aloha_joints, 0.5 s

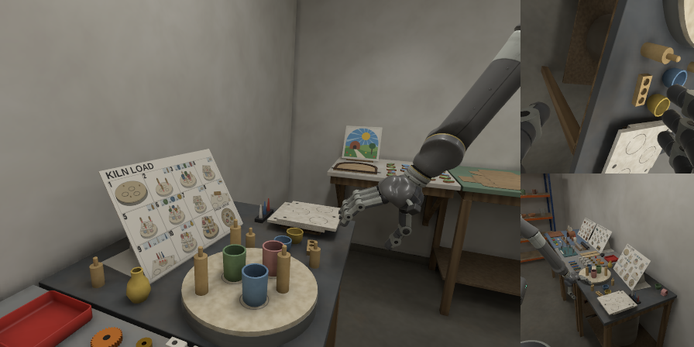R joints 15 16 20 138 -10 -4 -14, 554 60 102, 51 13 -85, 74 45 51, 128, tips 0 -77 176, 30 74 178, 0 74 178, -30 74 178. Torso joints 767. Base. Camera 338 837 441, 59 -77 -24, -79 -61 2
[0.257, 0.271, 0.345, 2.401, -0.172, -0.069, -0.245, 0.84, 0.000, -0.077, 0.176, 0.030, 0.074, 0.178, 0.000, 0.074, 0.178, -0.030, 0.074, 0.178, 0.767, 0.000, 0.000, 0.000]

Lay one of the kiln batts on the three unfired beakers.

[0.556, 0.423, 0.401, 2.405, -0.452, -0.429, 0.353, 0.85, 0.000, -0.077, 0.176, 0.030, 0.074, 0.178, 0.000, 0.074, 0.178, -0.030, 0.074, 0.178, 0.767, 0.000, 0.000, 0.000]
